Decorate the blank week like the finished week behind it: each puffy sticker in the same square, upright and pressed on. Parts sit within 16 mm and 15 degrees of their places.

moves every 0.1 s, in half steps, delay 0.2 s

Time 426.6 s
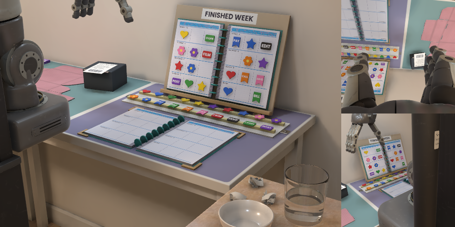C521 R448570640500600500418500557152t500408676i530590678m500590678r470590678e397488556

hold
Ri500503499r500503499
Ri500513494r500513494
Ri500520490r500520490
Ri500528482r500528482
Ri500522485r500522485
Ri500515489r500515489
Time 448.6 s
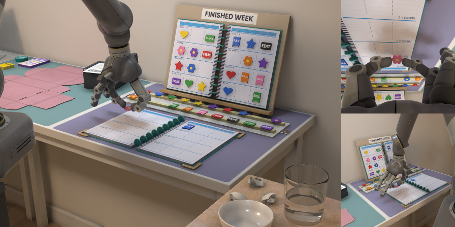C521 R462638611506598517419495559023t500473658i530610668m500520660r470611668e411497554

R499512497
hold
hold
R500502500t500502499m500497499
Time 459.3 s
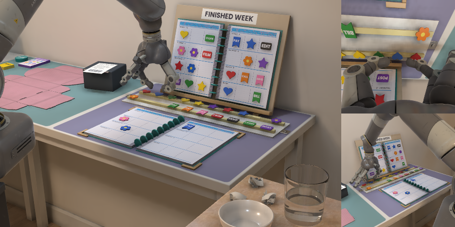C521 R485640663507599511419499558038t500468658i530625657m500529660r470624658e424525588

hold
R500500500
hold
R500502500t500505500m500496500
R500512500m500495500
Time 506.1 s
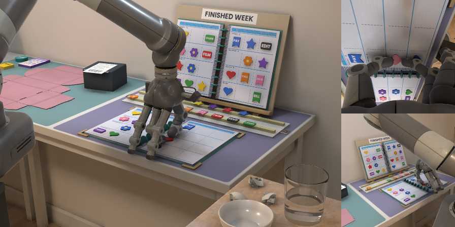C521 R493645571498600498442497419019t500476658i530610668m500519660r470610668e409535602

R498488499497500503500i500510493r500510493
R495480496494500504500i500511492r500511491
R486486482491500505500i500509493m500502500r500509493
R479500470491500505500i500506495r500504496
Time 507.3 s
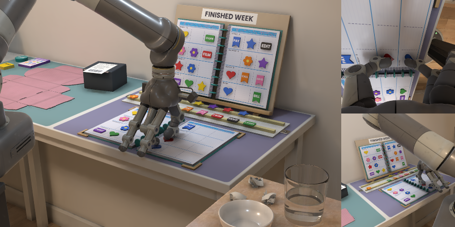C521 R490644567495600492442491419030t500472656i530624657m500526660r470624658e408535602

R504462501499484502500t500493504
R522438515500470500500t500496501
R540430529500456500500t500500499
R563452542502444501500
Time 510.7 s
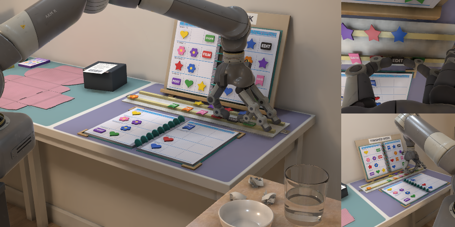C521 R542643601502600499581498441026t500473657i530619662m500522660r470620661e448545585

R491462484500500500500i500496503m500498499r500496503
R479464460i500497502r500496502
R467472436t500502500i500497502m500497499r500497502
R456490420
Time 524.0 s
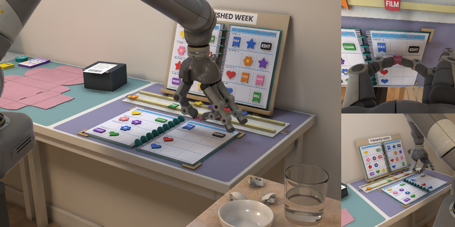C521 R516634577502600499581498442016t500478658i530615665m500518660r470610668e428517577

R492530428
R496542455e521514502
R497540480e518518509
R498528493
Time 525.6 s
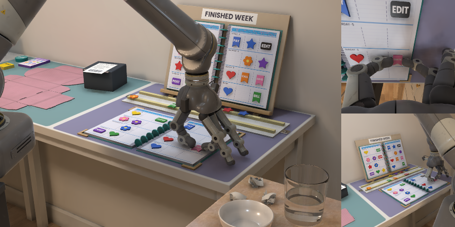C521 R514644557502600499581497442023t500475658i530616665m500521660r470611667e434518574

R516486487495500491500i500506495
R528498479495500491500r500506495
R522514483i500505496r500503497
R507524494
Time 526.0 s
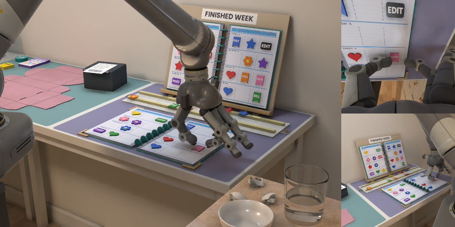C521 R519642553508599494581490442029t500473658i530623659m500525660r470622659e432518574

R498518499r500502499
R498512499498500499500
R501510498i500502498
Rt500498503
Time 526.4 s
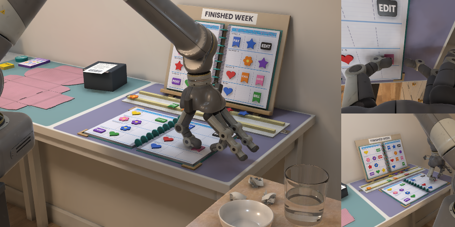C521 R519644553508600495581490442028t500474656i530623658m500525660r470625656e434519575

R501506498t500493504m500505500
R503486503t500492504
R506466511501500498500t500491504
R520454538503500497500t500496501
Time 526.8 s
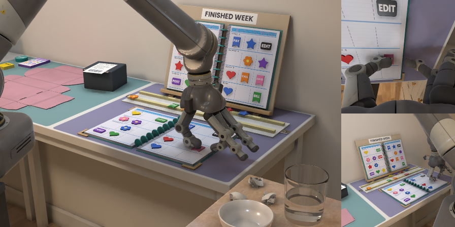C521 R519643553508600494581490442034t500470658i530623659m500528660r470625657e433519575

R534458563505500498500t500500499
R544476580507498498500
R546494585510498497500
R548500585510500497500
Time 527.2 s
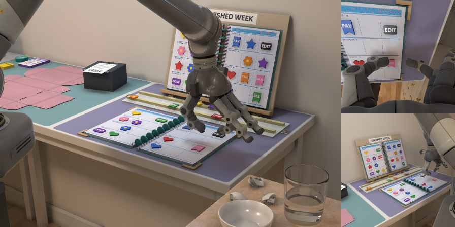C521 R526635566509600498581491442039t500467658i530623659m500530660r470625657e432519576

R549500588511500498500
R549500590512500496500
R547500587512500496500
R547500587512498496500
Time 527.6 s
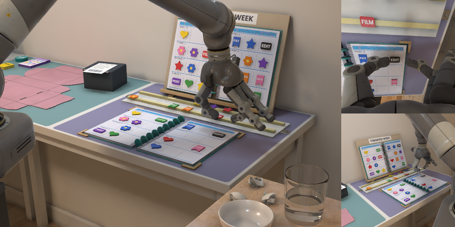C521 R536635586511599506581495441039t500467658i530623659m500530660r470625657e438526579

R549502588512498496500
R547504583510500495500
R542508579508500497500
R532518560505500498500
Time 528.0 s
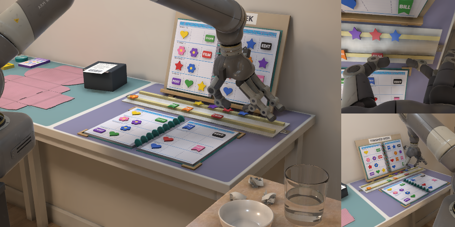C521 R546635605512598513581498442039t500467658i530623659m500530660r470625657e445536582

R522528537503500497500
R511522515
R503512503
hold
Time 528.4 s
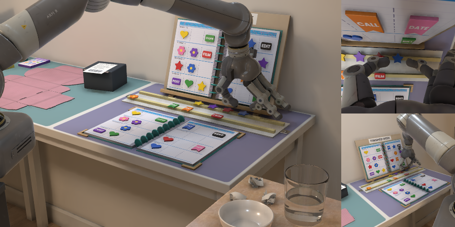C521 R551640615513598515581498442039t500467658i530623659m500530660r470625657e449545584

hold
hold
hold
R500510500t500506500i500502498m500495500e500508506
R500520500e502514507
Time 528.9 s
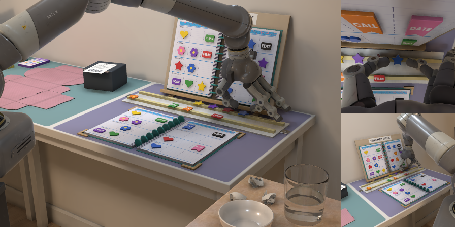C521 R552640615514598516581498441039t500467658i530623659m500530660r470625657e449545584

R500516500m500495500
Rt500503500m500495500
Rt500502500m500495500
R500502500t500497500m500495500
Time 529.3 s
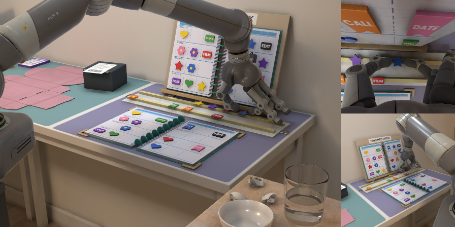C521 R552643615514598516581498441029t500473658i530622659m500525660r470625657e450546584

Rm500498500
Rt500500499i500501499m500497498r500499501
Ri500499501r500496503
R499500502t500503499i500497502m500496498r500494505
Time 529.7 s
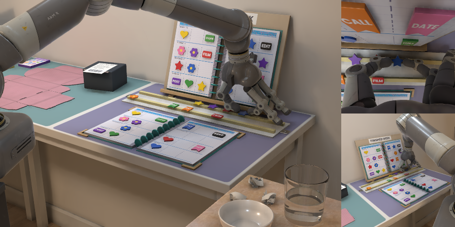C521 R552643614514598516581498441026t500472658i530622659m500522661r470625657e450546584

R499492502i500497502r500494505
R498484499i500497502r500492506
R495472496i500494504
R489464489i500493505
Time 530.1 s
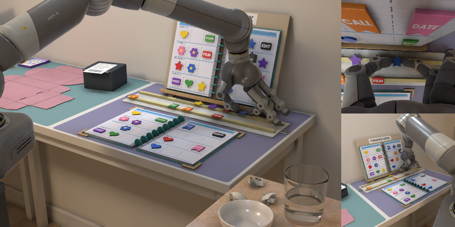C521 R552642615514598516581498441026t500472658i530618662m500521660r470619662e449546584

R473464475r500496503
R453472460
R439482448498500499500
R435494442
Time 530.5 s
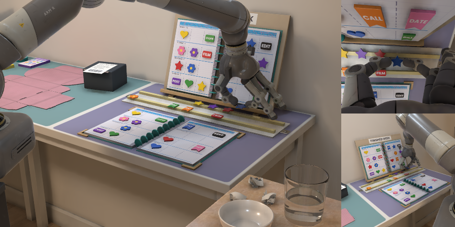C521 R547635611514598516581498442026t500472658i530612667m500521660r470612667e443536583

R433500440498500499500
R433502440498500499500
R430506443498500499500
R436514445
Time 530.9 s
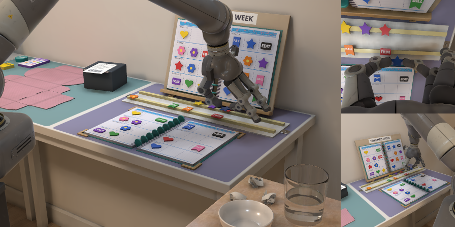C521 R533634598516598515581496442026t500472658i530611667m500521660r470611668e432522579

R454530458497500501500e481482495
R472540474
R487538490497500501500
R495524496
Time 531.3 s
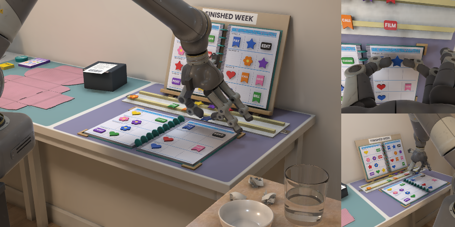C521 R520640587516598514581495442026t500472658i530611667m500521660r470611668e428516576

R499512497
hold
hold
hold
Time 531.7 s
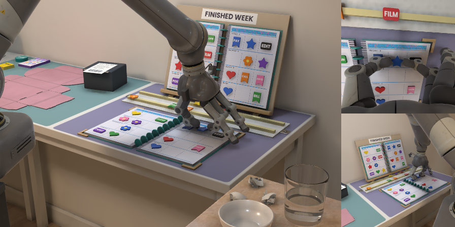C521 R520643586516598514581495442026t500472658i530611667m500521660r470611668e429517577

R500502500m500498499
R500506500t500501500m500499500
Rt500499500m500501500
Rt500497500m500502500
R500500500t500496500m500504500
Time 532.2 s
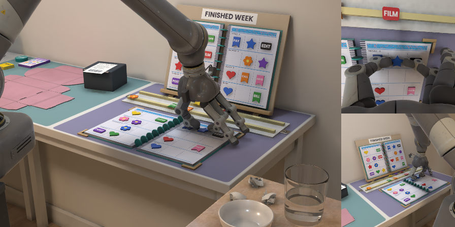C521 R520644586516598514581495442026t500472658i530611667m500522660r470611668e429518577

R500498500t500495500i500505497m500508500r500505496
R502490501490500505500t500497500i500509493r500509493
R508482497479500509500t500499500i500510492r500511492
R521490485475500509500i500508493r500509493
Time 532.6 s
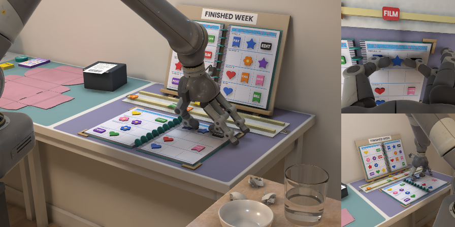C521 R520643586515598511581494442037t500468658i530615665m500528660r470614665e429519579

R531500471475502509500i500506495r500506495
R524514477483502506500
R509522493
R499516502
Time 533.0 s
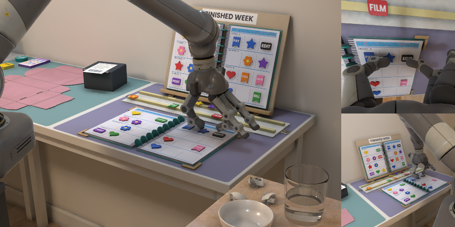C521 R525643581509599494581490442039t500468657i530624658m500530660r470624658e432527585

R498512499t500499502
hold
Rt500498503
R500506500t500498504
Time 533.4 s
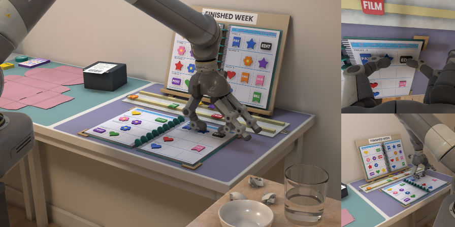C521 R525644581508600494581490442037t500470656i530624657m500530660r470624657e432528585

R501490503t500497504
R503472510500500500500t500497504
R507458531502500501500t500498501
R511456554503500503500t500500499
R515472570504500506500
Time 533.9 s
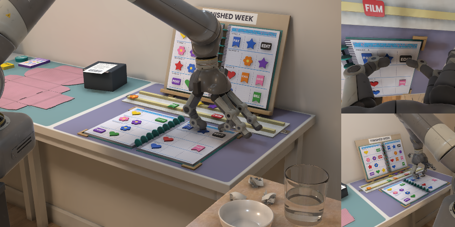C521 R525640583508600495581491442039t500467659i530624657m500530660r470624657e431527585

R519490578504500506500t500501499
R519504578504500506500
R517512571504500506500
R512522552
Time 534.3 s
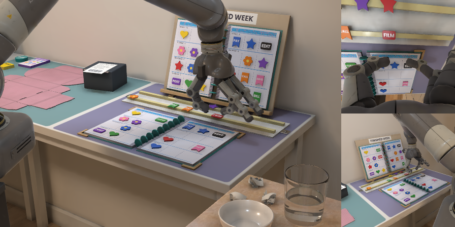C521 R529635599504600497581495442039t500468658i530624657m500530660r470624657e435533587

R509528532
R503522514
R501512503
hold
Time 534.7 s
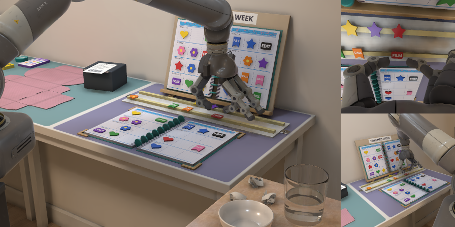C521 R531640609501600498581498442039t500468658i530624657m500530660r470624657e439539590

hold
hold
R499510502502502501500t500505500m500495500
R499520502
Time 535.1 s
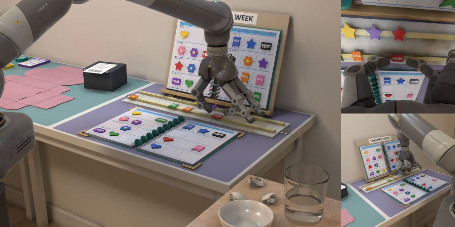C521 R531641609502600499581498442039t500468658i530624657m500530660r470624657e439539590

R500516500m500495500
Rt500504500m500495500
Rm500495500
Rt500503500m500495500
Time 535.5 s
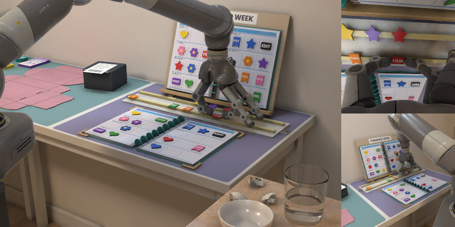C521 R531643609501600499581499441030t500472658i530624657m500525660r470624657e439540590

Rt500503500m500500499
Rt500500499m500498499
Ri500495504m500496498r500495504
R500500500t500500499i500493506r500493506
R500494500t500501499i500493506r500493506
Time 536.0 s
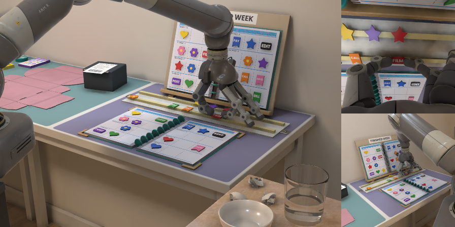C521 R531643609501600499581499441026t500474658i530624657m500523660r470624657e439540590

R498484499i500493506r500492506
R493470497i500493505m500497499
R483460495
R457462490499500497500i500498501r500497502e450458506
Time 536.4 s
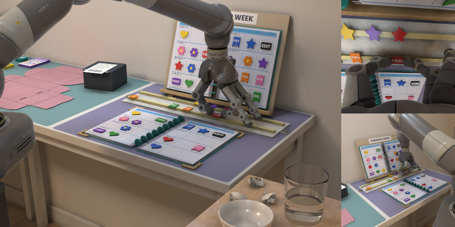C521 R531641609501600499581499441026t500473658i530616664m500522660r470615665e438538589

R429472483495500496500i500498501r500497502
R407484481494500493500
R400496476494500493500
R398500475494500493500
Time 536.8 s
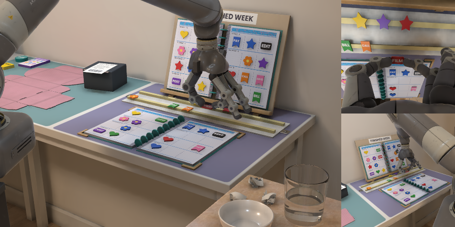C521 R516634606505600498581494441026t500473658i530611667m500522660r470611667e423527590

R397500477493500495500
R396504474491500494500
R403510475493500495500
R423524483495500496500
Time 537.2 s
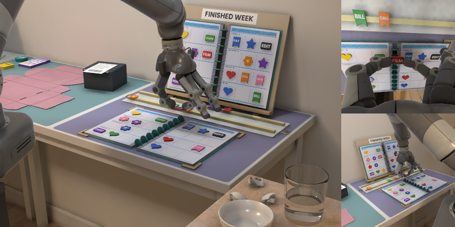C521 R497634601510599494580489441026t500473658i530611667m500522660r470611668e403515588

R447536488
R472536494
R491526496497500501500
R499514497
